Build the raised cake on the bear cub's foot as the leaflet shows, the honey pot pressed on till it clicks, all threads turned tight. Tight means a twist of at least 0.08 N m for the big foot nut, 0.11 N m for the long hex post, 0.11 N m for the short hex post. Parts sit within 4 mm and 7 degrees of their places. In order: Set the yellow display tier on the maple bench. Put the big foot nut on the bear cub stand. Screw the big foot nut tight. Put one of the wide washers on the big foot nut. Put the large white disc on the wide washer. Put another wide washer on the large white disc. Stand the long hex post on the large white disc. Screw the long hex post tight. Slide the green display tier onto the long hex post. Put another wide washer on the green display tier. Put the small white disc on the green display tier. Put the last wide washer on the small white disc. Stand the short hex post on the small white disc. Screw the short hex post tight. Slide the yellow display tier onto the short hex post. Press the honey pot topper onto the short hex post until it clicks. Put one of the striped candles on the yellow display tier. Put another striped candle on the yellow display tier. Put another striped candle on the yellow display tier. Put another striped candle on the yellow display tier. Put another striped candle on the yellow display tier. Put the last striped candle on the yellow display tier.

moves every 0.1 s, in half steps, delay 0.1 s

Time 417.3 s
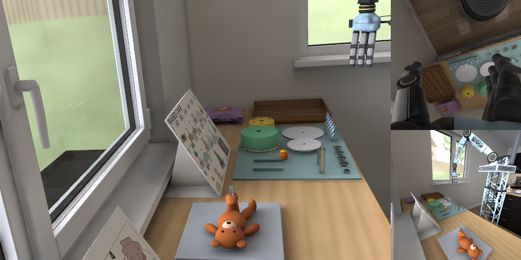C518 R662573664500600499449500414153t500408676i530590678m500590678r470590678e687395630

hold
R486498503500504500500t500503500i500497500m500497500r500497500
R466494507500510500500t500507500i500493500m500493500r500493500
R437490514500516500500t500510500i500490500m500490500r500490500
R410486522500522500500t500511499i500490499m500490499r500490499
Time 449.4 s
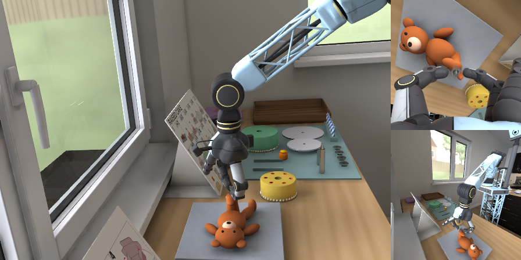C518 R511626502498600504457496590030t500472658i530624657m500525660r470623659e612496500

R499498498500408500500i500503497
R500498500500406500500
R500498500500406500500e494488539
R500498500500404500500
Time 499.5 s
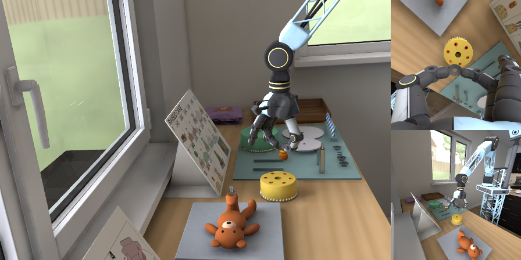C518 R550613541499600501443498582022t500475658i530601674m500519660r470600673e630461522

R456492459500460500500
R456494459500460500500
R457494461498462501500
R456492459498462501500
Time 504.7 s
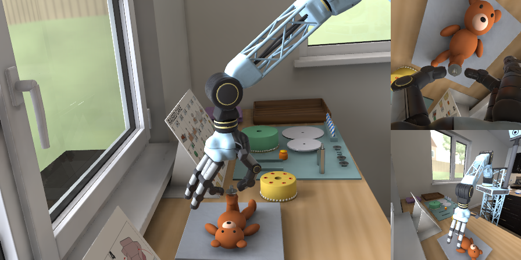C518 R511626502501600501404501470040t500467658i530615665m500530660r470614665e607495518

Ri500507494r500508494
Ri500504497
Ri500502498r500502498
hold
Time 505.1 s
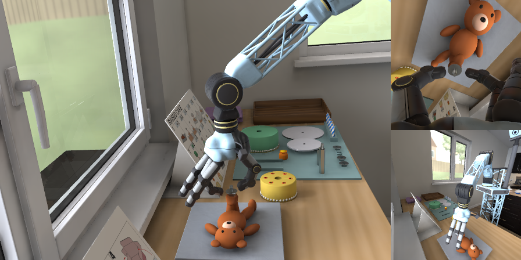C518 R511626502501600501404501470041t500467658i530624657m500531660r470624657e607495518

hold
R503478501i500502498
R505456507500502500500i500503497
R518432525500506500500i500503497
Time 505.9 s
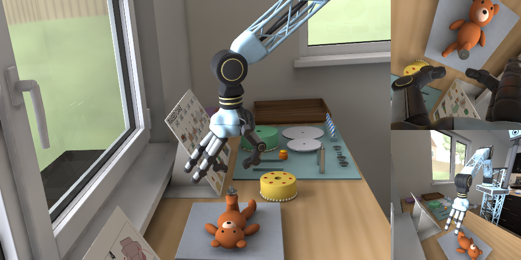C518 R519611513502600501402502479041t500467658i530618663m500531660r470624657e616479524

R566502592500524496500i500503497
R568502592501524497500e527458530
R567502590499522498500i500505496e527462530
R565504591499522496500
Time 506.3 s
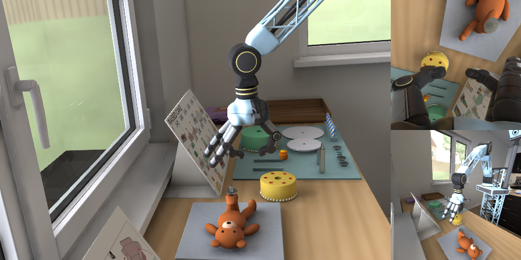C518 R532612532503600501400503497041t500467658i530616665m500531660r470624657e622469532

R566504592500524496500
R566504592500524496500i500505496
R565502591501522497500i500504496
R566504592500522496500
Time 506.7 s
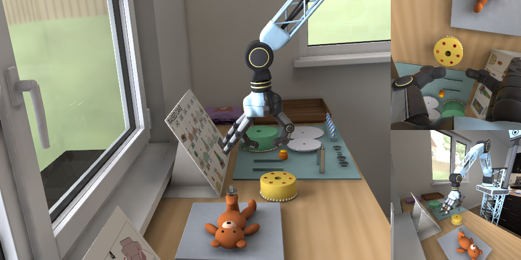C518 R546613550505600499401505513041t500467658i530621660m500531660r470624657e627463540

R566504592499524496500i500504496
R566504592499524496500
R568504592499524498500
R567506590501522497500
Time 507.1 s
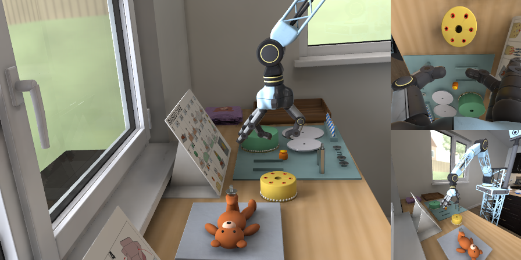C518 R559613570507600498405507530041t500467658i530621660m500531660r470624657e631459549

R565506591500522496500
R565506591499522496500
R566510592499524498500i500505496
R566512592499524498500e510498541
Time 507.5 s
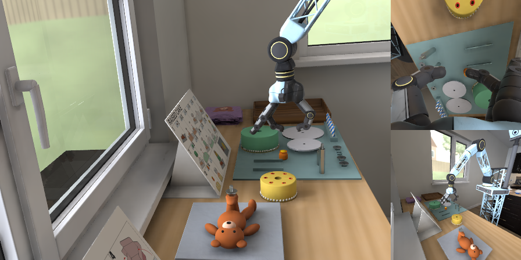C518 R573615588508600496411509545041t500467658i530621660m500531660r470624657e635457559

R565514591499522498500i500503497
R567518590499522496500
R567520590499522496500
R565518591499524498500
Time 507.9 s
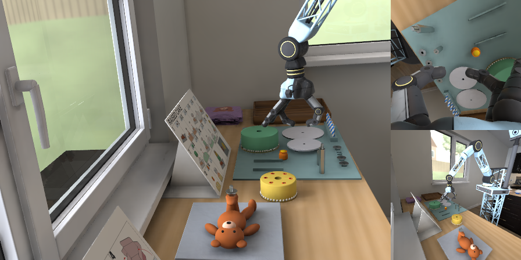C518 R586618607509599494420511559041t500467658i530625657m500531660r470624657e637458569

R565518591499524498500
R565518591499522498500
R565520591499522498500
R565522591499522498500
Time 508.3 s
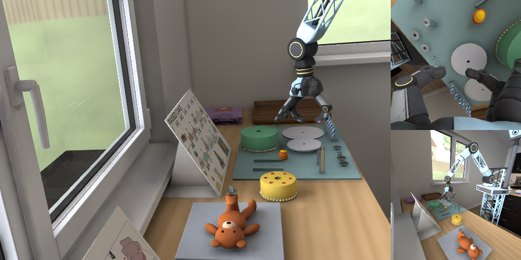C518 R599622626509599491431512571041t500467658i530625657m500531660r470624657e639461581

R567524590499522498500
R564528587500522500500
R558534578498520501500
R541540555500514500500
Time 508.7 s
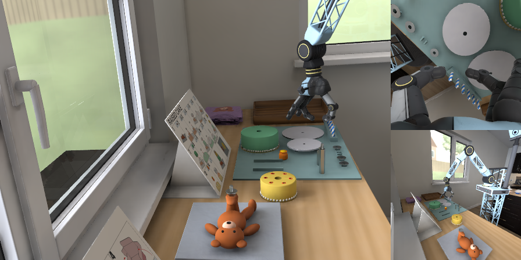C518 R613627644508599489443513581041t500467658i530625657m500531660r470624657e642466595

R520542531500508500500
R505526509
R503510501
hold
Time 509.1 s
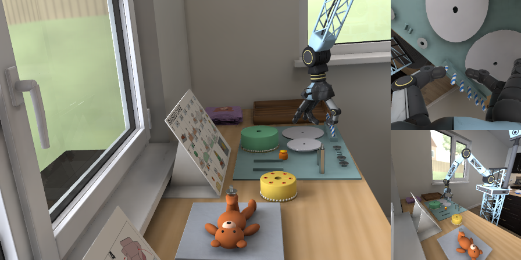C518 R617634650507599488447514584041t500467658i530625657m500531660r470624657e642470600

hold
hold
Rt500489507i500499501m500510506r500500501
Rt500462513i500497502m500539514r500498502
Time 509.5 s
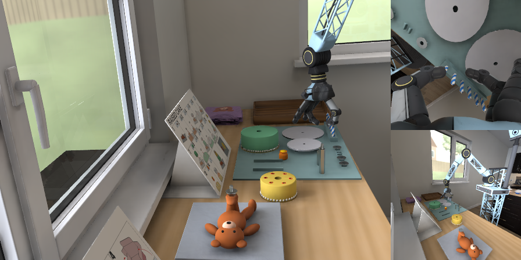C518 R617634650507599488447514584044t500466659i530625657m500532661r470625657e642470600

Rt500432506i500496502m500568508r500495503
Rt500426493i500495503m500572496r500498501
Ri500497501m500552486r500497500
Rt500472488r500498500
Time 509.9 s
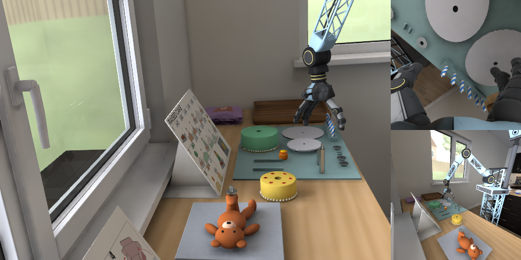C518 R617634650507599488447514584153t500394664i530619660m500609666r470621659e642470600

Rt500489494m500510494
Rt500494496
Rt500500501i500498501m500498501r500498501
Rt500504504i500494503m500494503r500494503
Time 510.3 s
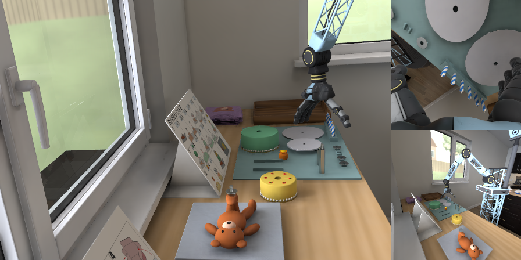C518 R617634650507599488447514584153t500382657i530618660m500618661r470617661e642470600

Rt500504504r500494503
Rt500504503i500494503m500495502
Rt500505503i500498501m500498501
Rt500501501i500499501r500499501
Rt500502502i500499501m500499501r500498501
Rt500506504i500496503m500496503r500496503
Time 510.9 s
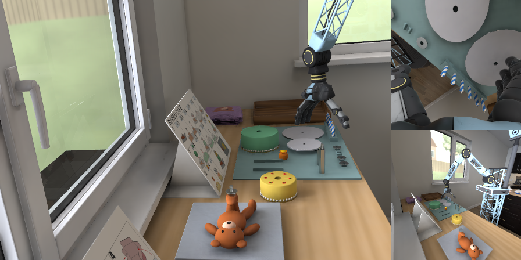C518 R617634650507599488447514584153t500388662i530612664m500611664r470611664e642470600

Rt500511507i500493504m500493504r500494504
Rt500499499i500500499m500501500r500501500
Rt500495497i500502498
R500502500i500504498
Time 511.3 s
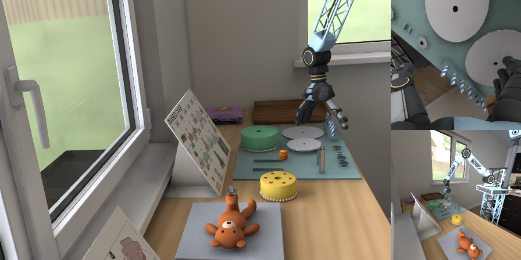C518 R617634650507599488447514584153t500391664i530609665m500609666r470609666e642470600

R500514500m500501499e487512501
R499528503e483522506
R498538501e484528513
R499540503e489528517
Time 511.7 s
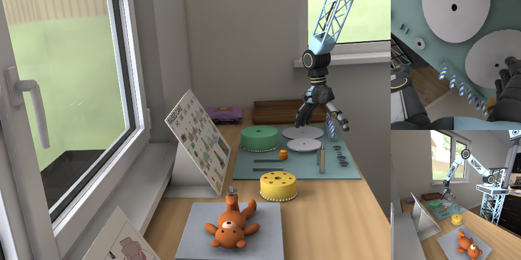C518 R616639650507599488447514584153t500388662i530611664m500610665r470610665e639473601

R499528503e492520514
R500518500e495512508
R500512500e498508505
R500510500e498508505
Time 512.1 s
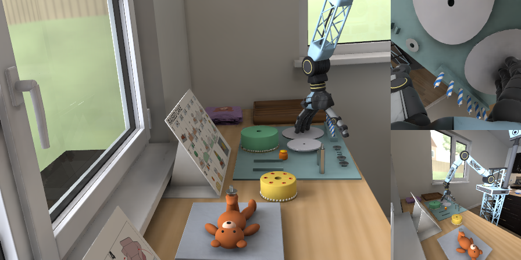C518 R616644650507599488447514584153t500388662i530611664m500610665r470610665e638477603

R500506500e499506503
Re497506503
R500504500
Ri500499500
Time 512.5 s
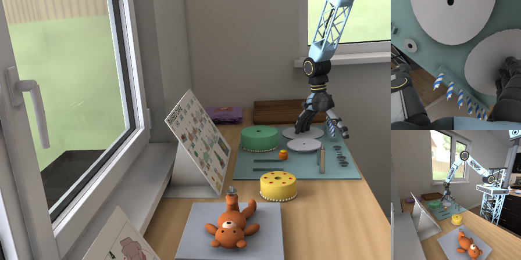C518 R616644650507599489447512584153t500388662i530611664m500610665r470611665e638477603

hold
R493502505m500501499r500500499
R488502507
R484504508
R484502508497498497500
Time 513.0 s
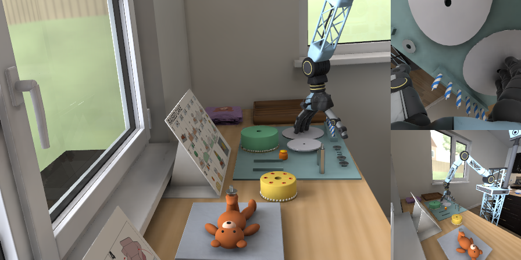C518 R615644651507599489447512584153t500388662i530610664m500611664r470610664e637478603

R482502509
R483504511497498499500
R485504510r500501500
R486502508497498499500
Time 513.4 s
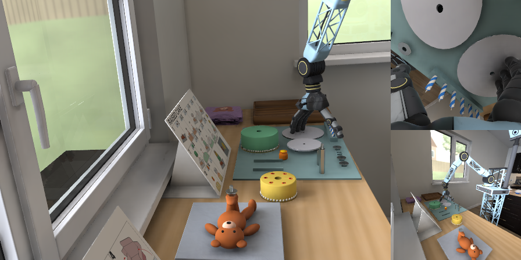C518 R611644653507599489447513584153t500388662i530610664m500611664r470610664e635479603

R489502504m500500501
hold
Rm500499501r500499501
Ri500501501
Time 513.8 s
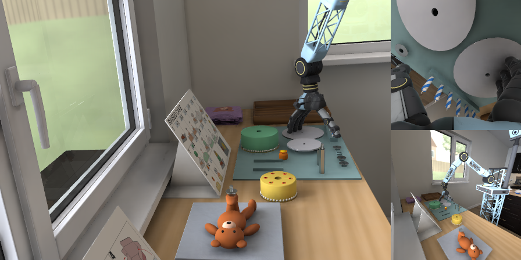C518 R610644654507599489446513583153t500388662i530610664m500612664r470612664e635480603

R500502500
R500492500r500499501
R501484497i500499500
R504482488492502507500
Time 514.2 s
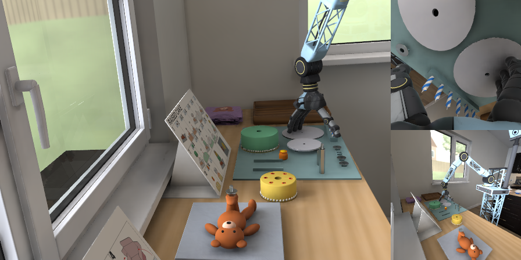C518 R609643654507599489446513583153t500388662i530611665m500611664r470611665e635479603

R508484476489502515500
R512488470486504520500
R508492465485504523500
R505502474488504518500
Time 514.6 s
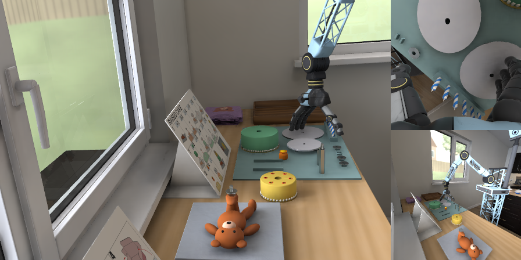C518 R611640648495598481446513583153t500388662i530610665m500611665r470610665e646474610

R504510488493502509500
R500514494
R500514496499500503500
R502512499
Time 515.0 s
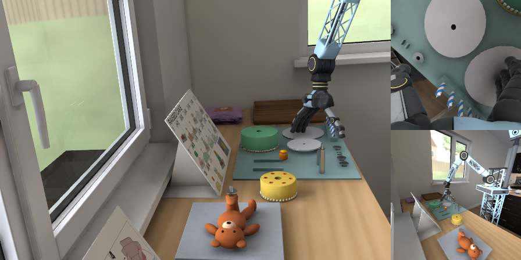C518 R611643646490597478446513583153t500387662i530610665m500611665r470611665e650474614

R503514501
R500512500
R500510500r500498501
hold
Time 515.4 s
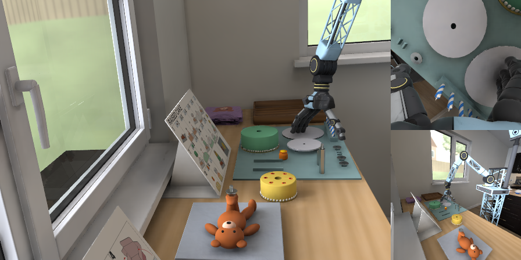C518 R611644646489597480446511583153t500387662i530610665m500611665r470612663e650474614

Rr500497501
Rr500497502
R495506504
R488506509r500497502
R483506511r500496502
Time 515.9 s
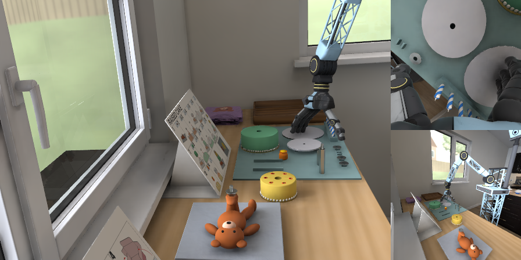C518 R610644647489597480446511584153t500387662i530610665m500611665r470612664e650475614

R483508511493498498500
R484508508
R481508507r500497502
R479508508492496497500
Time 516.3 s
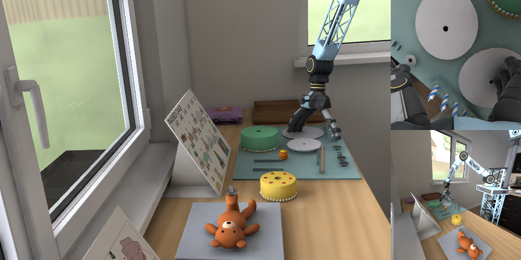C518 R607644649489597481446510584153t500387662i530610665m500611665r470610664e648476614

R483508507r500498502
R489508504
hold
hold
